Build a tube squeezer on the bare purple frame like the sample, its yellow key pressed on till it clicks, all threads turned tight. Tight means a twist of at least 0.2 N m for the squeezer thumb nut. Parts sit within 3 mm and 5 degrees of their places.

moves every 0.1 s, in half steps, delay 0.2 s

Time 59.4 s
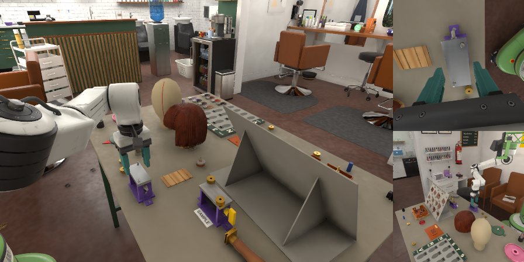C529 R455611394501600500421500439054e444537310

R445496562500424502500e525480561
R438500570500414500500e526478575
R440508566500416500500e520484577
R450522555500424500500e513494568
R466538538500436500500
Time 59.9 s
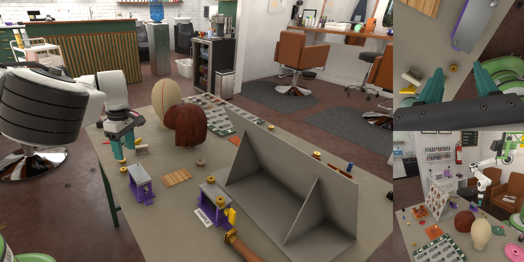C529 R443608407501600499467500406054e450531324

R482550520500450500500
R493550507500466502500
R498540502502478502500
R500522500502488500500
hold
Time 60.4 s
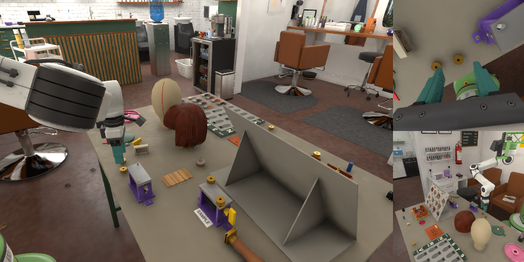C529 R435620416500600499522499402054e451532337

R500502500
hold
hold
R500518500500500500482
R502538498
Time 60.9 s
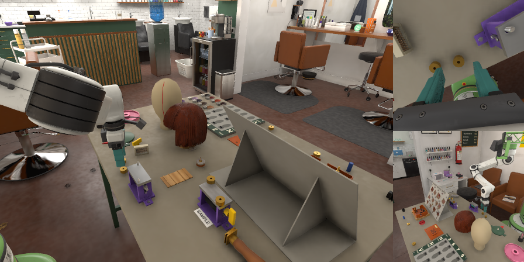C529 R435622416500600500525500403054e451534337

R502546498
R500544498
R500536500
R500528500
R500514500
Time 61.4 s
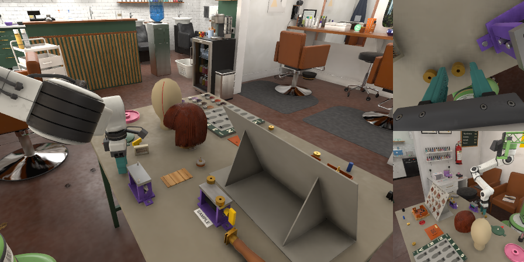C529 R435631416500600500526500403042e449539338

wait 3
R500500500
R500500500500502500464
hold
R500498500500500500500
hold
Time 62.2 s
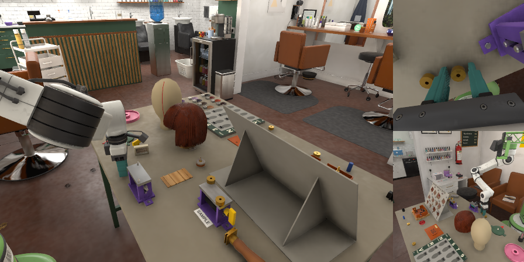C529 R435635416500600500525500403036e448542338

hold
hold
hold
hold
R500488500500498500500
